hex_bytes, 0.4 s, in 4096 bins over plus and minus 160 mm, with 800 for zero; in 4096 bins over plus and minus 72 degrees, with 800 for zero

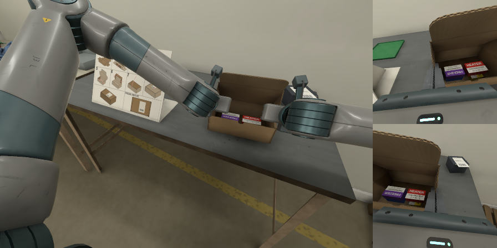R 320 331 458, 29 54 79, 94 0 -34, 2. L 112 331 534, 30 54 79, 93 1 -36, 2. Base. Head 20 39. Camera 437, 0 63 77, 100 0 0

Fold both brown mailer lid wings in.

7F58037FC7FF8077FEFFF7FA80180380280D800FF3800800800800800
